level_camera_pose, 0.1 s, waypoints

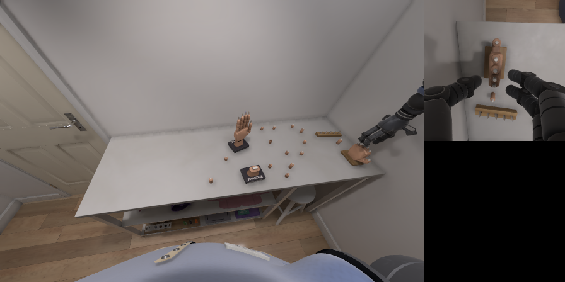R 889 599 525, 0 100 0, -100 0 -10, 44, tips 0 -34 177, 15 33 178, -15 32 178. Base. Camera 1607, -1 75 67, 100 1 0
R722650381500600500400500490044t500500500i500500500m500500500 B500500500

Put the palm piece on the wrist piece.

R722653381500600500401500489043
